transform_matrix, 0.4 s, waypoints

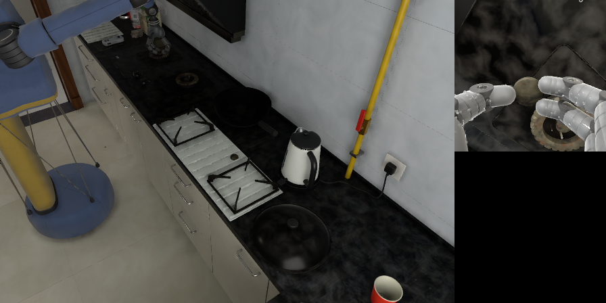R 804 110 97, 3 -5 -100, -66 75 -5, 25, tips 0 -29 159, 15 19 161, -15 18 161. Base. Camera 208 -1867 1114, 35 65 -68, 88 -48 -1
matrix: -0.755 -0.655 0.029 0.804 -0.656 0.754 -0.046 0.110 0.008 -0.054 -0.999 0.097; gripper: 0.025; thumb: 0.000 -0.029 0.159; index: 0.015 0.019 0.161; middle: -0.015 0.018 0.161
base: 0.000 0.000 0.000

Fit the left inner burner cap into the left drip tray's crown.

matrix: -0.817 -0.575 0.037 0.828 -0.577 0.816 -0.045 0.208 -0.004 -0.058 -0.998 0.079; gripper: 0.010; thumb: 0.000 -0.023 0.156; index: 0.015 0.014 0.159; middle: -0.015 0.015 0.160
